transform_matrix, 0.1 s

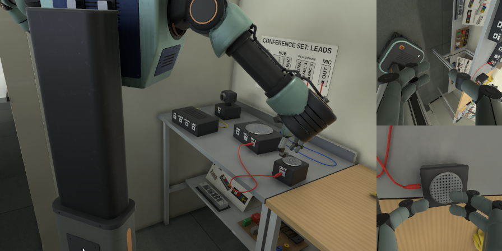R 407 -478 117, 14 -9 -99, 82 -55 17, 29, tips 0 -24 130, 12 22 132, -12 22 132. L 374 346 178, 13 -57 -81, 59 -62 52, 30, tips 0 24 146, 12 -23 147, -12 -23 147. Base. Camera -600 -439 608, 87 32 -39, 36 -93 3
right matrix: 0.558 0.818 0.140 0.407 0.830 -0.550 -0.094 -0.478 0.000 0.168 -0.986 0.117; gripper: 0.029; thumb: 0.000 -0.024 0.130; index: 0.012 0.022 0.132; middle: -0.012 0.022 0.132
left matrix: 0.800 0.587 0.128 0.374 0.544 -0.619 -0.566 0.346 -0.253 0.522 -0.814 0.178; gripper: 0.030; thumb: 0.000 0.024 0.146; index: 0.012 -0.023 0.147; middle: -0.012 -0.023 0.147
base: 0.000 0.000 0.000

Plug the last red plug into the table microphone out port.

right matrix: 0.556 0.819 0.139 0.407 0.831 -0.548 -0.095 -0.478 -0.002 0.168 -0.986 0.117; gripper: 0.122; thumb: 0.000 -0.078 0.137; index: 0.012 0.079 0.140; middle: -0.012 0.079 0.140
left matrix: 0.799 0.587 0.127 0.374 0.544 -0.618 -0.567 0.346 -0.254 0.522 -0.814 0.178
